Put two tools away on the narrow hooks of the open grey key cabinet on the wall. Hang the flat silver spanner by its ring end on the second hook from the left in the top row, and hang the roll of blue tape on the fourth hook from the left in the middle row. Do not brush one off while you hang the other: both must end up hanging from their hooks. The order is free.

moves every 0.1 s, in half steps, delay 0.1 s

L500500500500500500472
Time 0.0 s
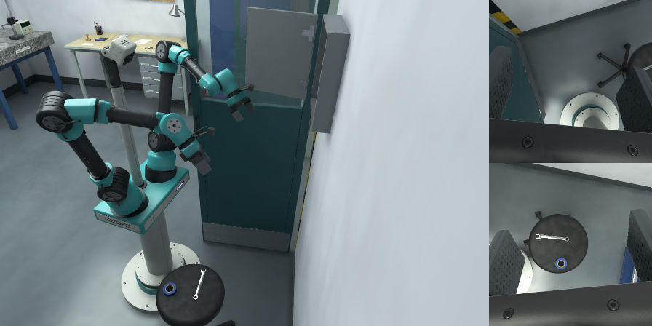C536 R470679486559578482511470405094 L508679588554576464442503419094

L503504492502498504500
L509510482506494508500
L516522461512484514500
L523534438518474522500
L524548417522464527500
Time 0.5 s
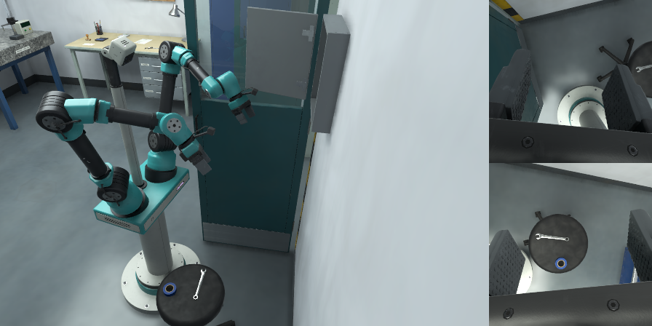C536 R469679486559578482511470405094 L510682582550582473448504415066

L502500504500500500500
R500500500
R501500502
L500500500
hold
L496500497498498501500
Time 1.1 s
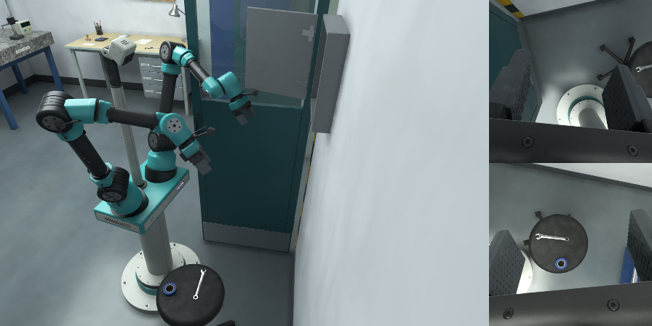C536 R470679486559578482511470405094 L511682583550582473448504415066

L486502498496494502500
L472506498493488504500
L453510494487478506500
L433516491481468511500
L420522486479460512500
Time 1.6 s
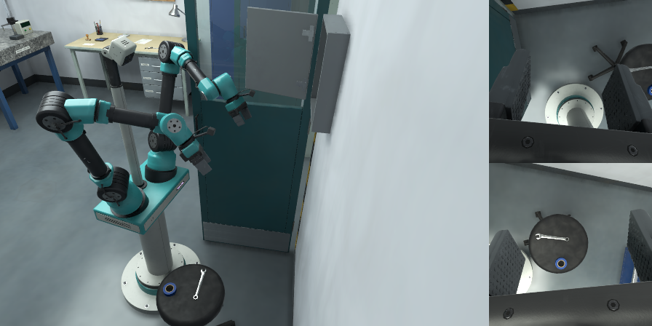C536 R470679486559578482511470405094 L502684581551582473460495409066

L412528481478454515500
L413532473480450519500
L422538467483448520500
L428542462485446519500
L431546458483444520500
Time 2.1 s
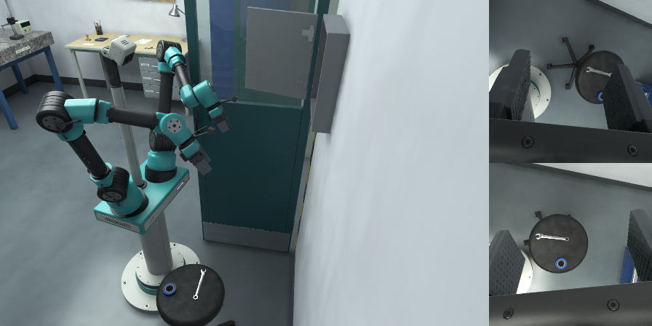C536 R470679486559578482511470405094 L480692574549585481506475403066

L434552452483440520500
L441558449483438520500
L449566442482432522500
L459572440480428523500
L467582434480426523500
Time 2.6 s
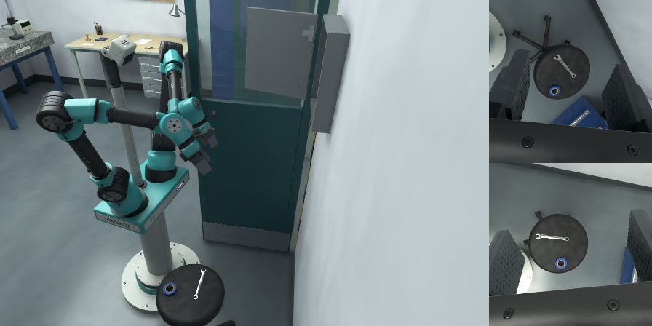C536 R470679486559578482511470405094 L464708560540591493564466431066

L475588430477422522500
L483592424475420521500
L489588427477420520500
L494586429478420518500
L497582435478422515500
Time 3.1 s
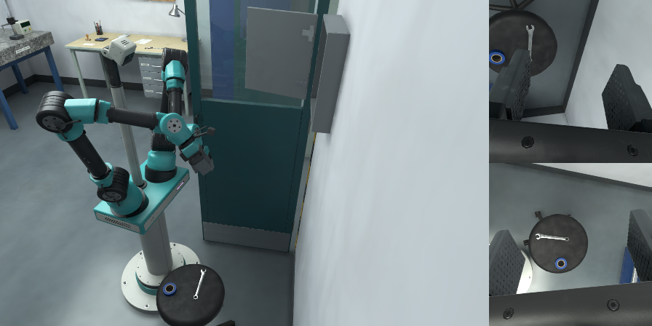C536 R470679486559578482511470405094 L459732540525597497597475502066

L498580441480422514500
L498578445482418513500
L499578447482418513500
L497580444480420514500
L492586430476426519500
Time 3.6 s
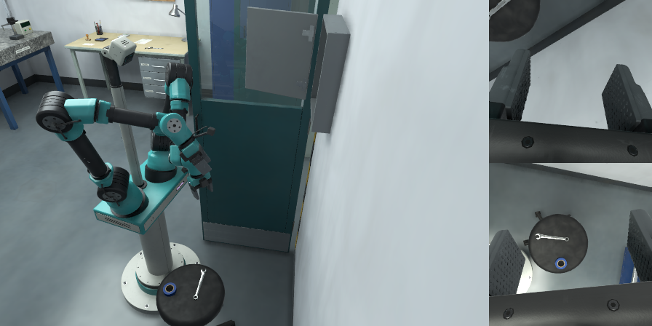C536 R470679486559578482511470405094 L458755525515599495569493572066

L486588418472438525500
L478582406468456529500
L474568410466474526500
L483540442477488516500
L491518469487496509500
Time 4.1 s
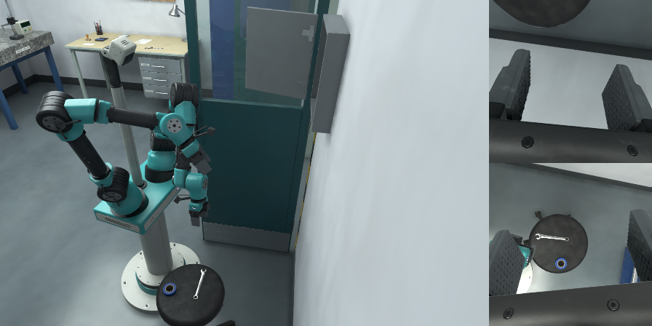C536 R470679486559578482511470405094 L453776502499596473530526592066

L497506479489498505500
L498506483492498506500
L497506484494498505500
L499508485493498504500
L499510485494498505500
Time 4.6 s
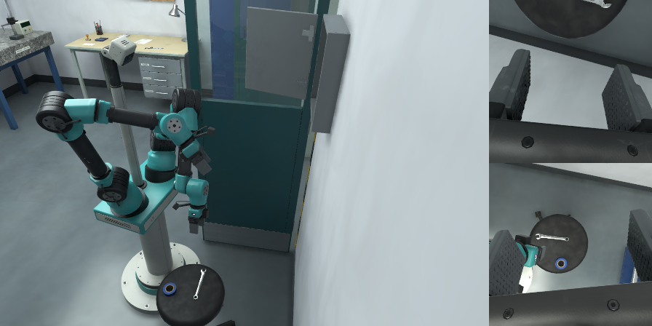C536 R470679486559578482511470405094 L452779497494594466526534590066

L495510485494498505500
L492508484494498505500
L494508483492498506500
L494508483492498506500
L494508483494498505500
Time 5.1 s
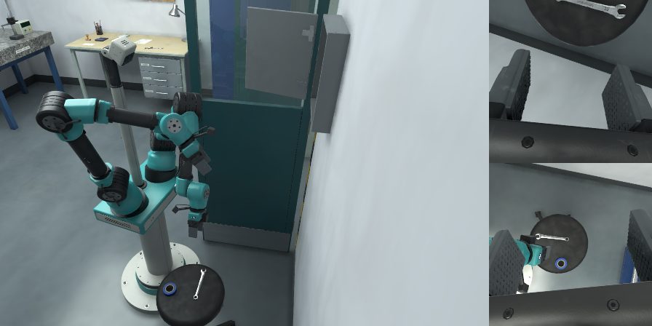C536 R470679486559578482511470405094 L450781493490591460522542588066

L494508483494498505500
L495512480493496508500
L493520472491488513500
L491526464487480520500
L490528461486478522500
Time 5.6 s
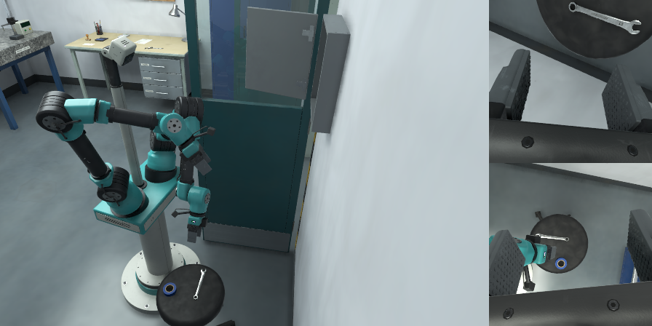C536 R470679486559578482511470405094 L448785486485587452512550586066

L491528460489478523500
L495534458492468529500
L500548460498448541500
L505558464504432549500
L509562473509426551500
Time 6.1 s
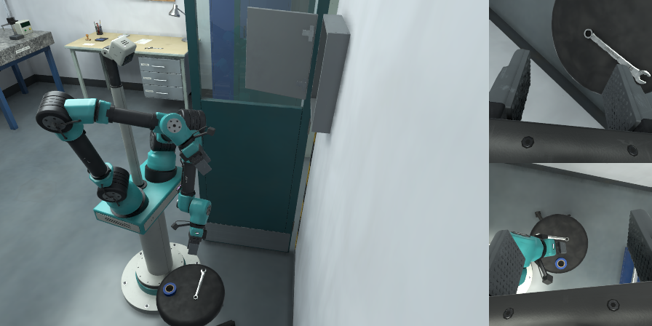C536 R470679486559578482511470405094 L447796475480578440465552578066

L513560480511428550500
L514560480509426551500
L512556474506430548500
L509552469501440544500
L507544470499452534500
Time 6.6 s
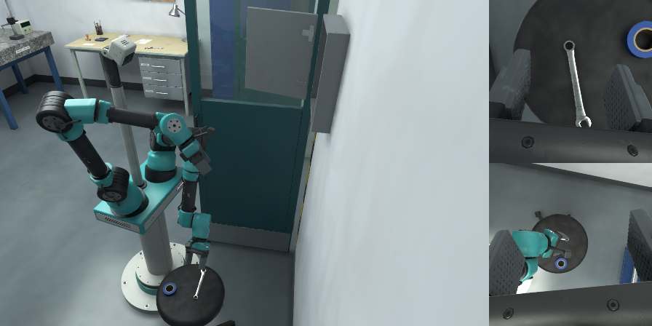C536 R470679486559578482511470405094 L450812468486574434408515536066

L506532475498468523500
L501516484497482513500
L501506493
hold
L500500500500500500500
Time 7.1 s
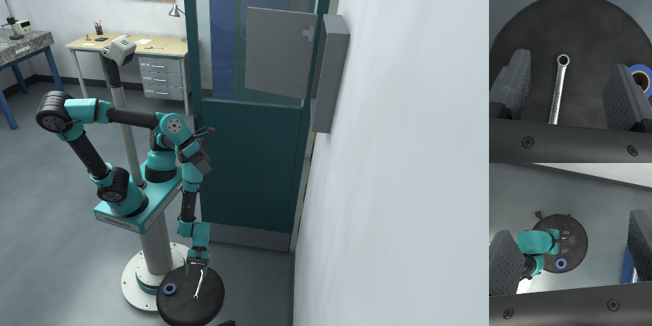C536 R470679486559578482511470405094 L451818464489571430401500515066

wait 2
L501508502500500500480
L501520502
L501540502500502500500
L499556503
L499570503500502500500
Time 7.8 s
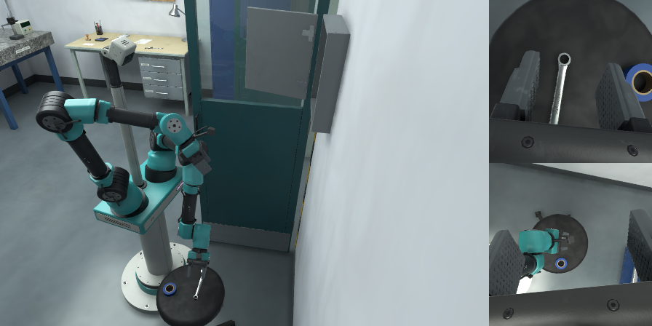C536 R470679486559578482511470405094 L451824464489571430401500516046

L500576504500504500500
L501572502
L499562503
L499544503
L500524500
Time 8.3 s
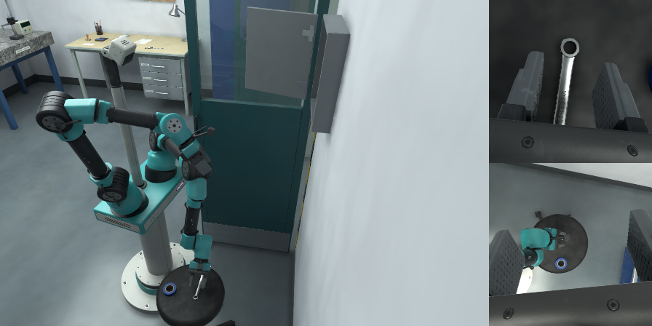C536 R470679486559578482511470405094 L451843465487571431402500518046

L500510500
L500504500
hold
hold
L498510501500502500460
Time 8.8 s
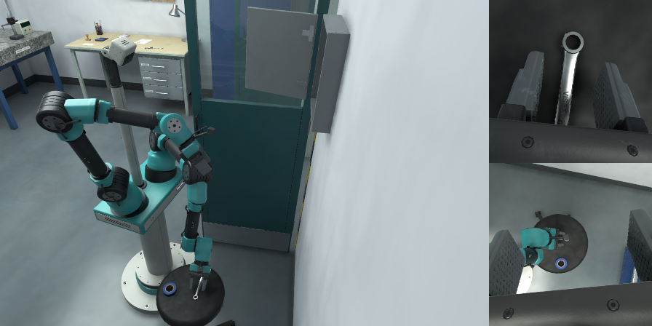C536 R470679486559578482511470405094 L451845465487571430402500518046

L498520501500500500460
L501518502500500500460
L502508499499500498467
hold
hold
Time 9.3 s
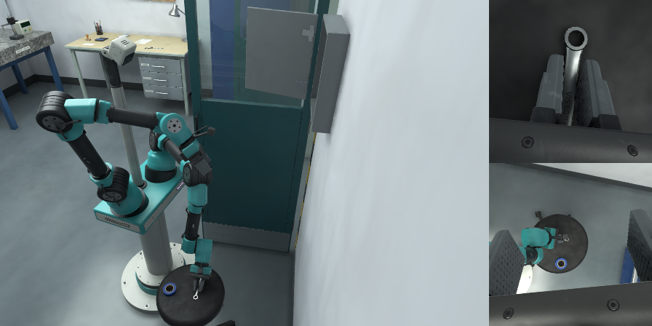C536 R470679486559578482511470405094 L452848465488571430402501518013

hold
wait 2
L498502501
L498494501
L500482500
L503462501
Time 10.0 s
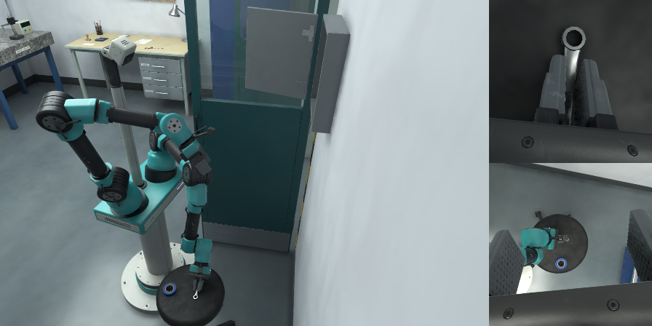C536 R470679486559578482511470405094 L451846465488571430402500518013

L506446504
L508442507
L511442508
L508458507
L506474504
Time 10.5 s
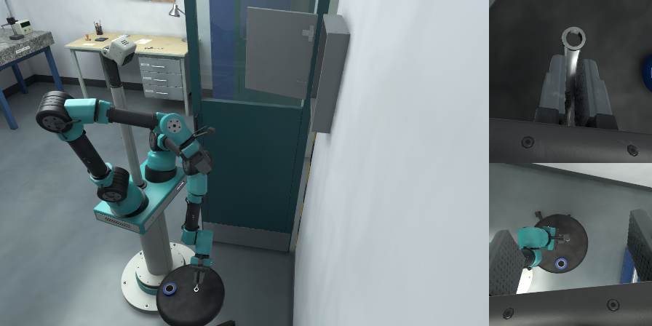C536 R470679486559578482511470405094 L453832467488571430402501518013

L503488501
hold
hold
hold
L506488504500498500500
L515468508497494499500
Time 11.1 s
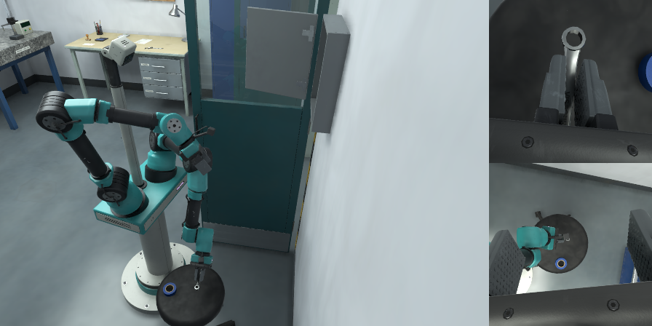C536 R470679486559578482511470405094 L454830467488571430402500518013

L530440516496490495500
L543416524494486492500
L552398528493484490500
L555390531492482488500
L556386533491480487500
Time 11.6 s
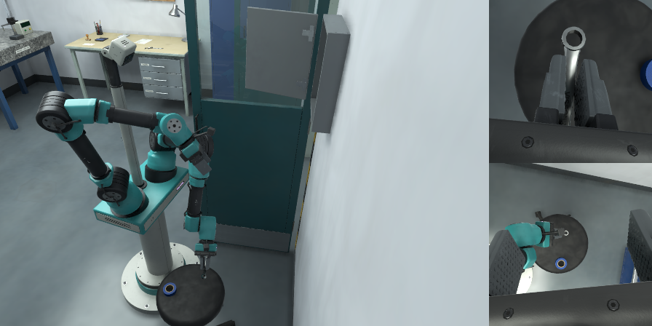C536 R470679486559578482512470405094 L464809473500567426400507506013

L556384533491478487500
L556386533492480488500
L557384534489480487500
L555382535489480487500
L553384534489480487500
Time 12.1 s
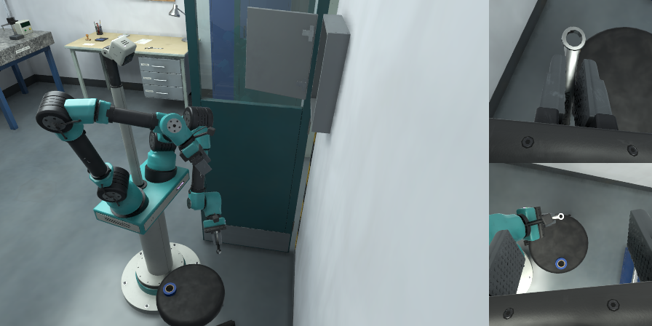C536 R470679486559578482512470405094 L479778482523558422403519486013

L555384535488480488500
L556386537488480488500
L555384540488480488500
L553384539488480488500
L553382541487480486500
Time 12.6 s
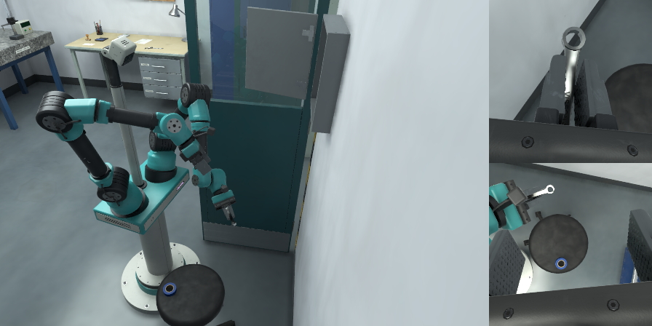C536 R470679486559578482512470405094 L494746493543546422410526465013

L553384541487480486500
L553386539486482489500
L553384539485482487500
L552384542485482487500
L551384544485482487500
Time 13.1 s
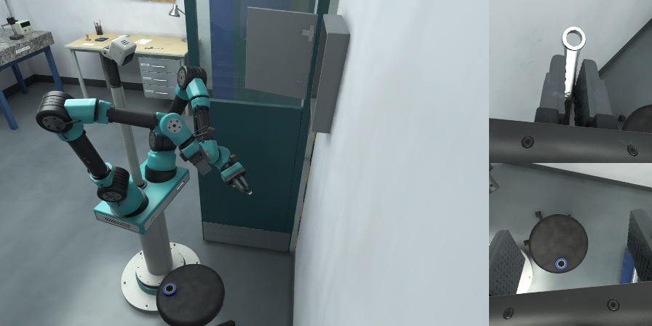C536 R470679486559578482512470405094 L508714504561529427421530446013

L551386544485482487500
L549384545485480487500
L550384547485480487500
L550386547485482487500
L551384549484482486500
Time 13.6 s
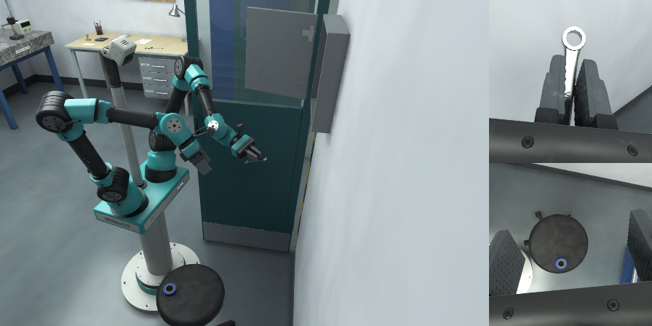C536 R470679486559578482511470405094 L522682517576511436436530429013

L546384549484482486500
L547382550484480486500
L548384552484480486500
L546388553484482486500
L544388554481482485500
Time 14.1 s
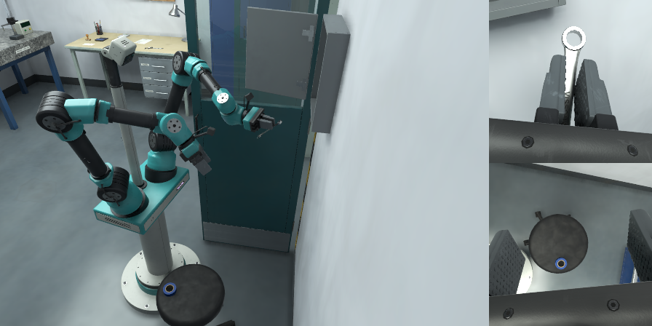C536 R470679486559578482511470405094 L535650532586491450454526415013

L543386555480482483500
L543386557482482482500
L543384559480482481500
L539388557480484481500
L536384560480482481500
